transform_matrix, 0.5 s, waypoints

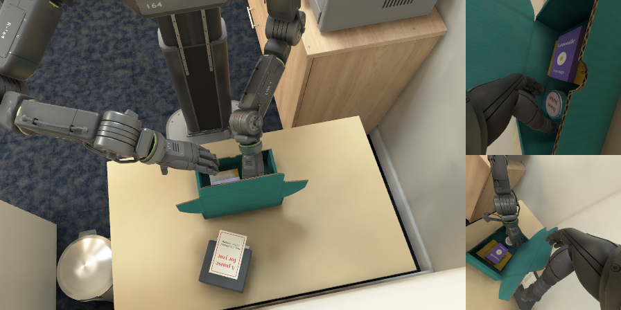R 452 -49 317, 16 3 -99, 0 100 3, 81, tips 13 -16 100, 18 95 101, 4 95 102, -10 95 99, -24 93 82. L 420 121 38, 21 37 -90, -91 41 -4, 66, tips 13 0 105, 17 -78 105, 4 -78 105, -11 -78 102, -23 -79 90. Base. Camera 753 21 1051, -39 4 -92, 17 98 -3
right matrix: -0.987 -0.001 0.159 0.452 0.003 1.000 0.025 -0.049 -0.159 0.025 -0.987 0.317; gripper: 0.081; thumb: 0.013 -0.016 0.100; index: 0.018 0.095 0.101; middle: 0.004 0.095 0.102; ring: -0.010 0.095 0.099; little: -0.024 0.093 0.082
left matrix: -0.353 -0.912 0.209 0.420 -0.834 0.408 0.371 0.121 -0.424 -0.044 -0.905 0.038; gripper: 0.066; thumb: 0.013 0.000 0.105; index: 0.017 -0.078 0.105; middle: 0.004 -0.078 0.105; ring: -0.011 -0.078 0.102; little: -0.023 -0.079 0.090
base: 0.000 0.000 0.000

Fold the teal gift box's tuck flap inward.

right matrix: -0.987 -0.001 0.159 0.452 0.003 1.000 0.023 -0.049 -0.159 0.024 -0.987 0.317; thumb: 0.013 -0.017 0.099; index: 0.018 0.095 0.102
left matrix: -0.236 -0.827 0.510 0.384 -0.969 0.242 -0.055 0.080 -0.078 -0.507 -0.859 0.155; thumb: 0.013 0.001 0.105; ring: -0.011 -0.079 0.102; little: -0.023 -0.080 0.090
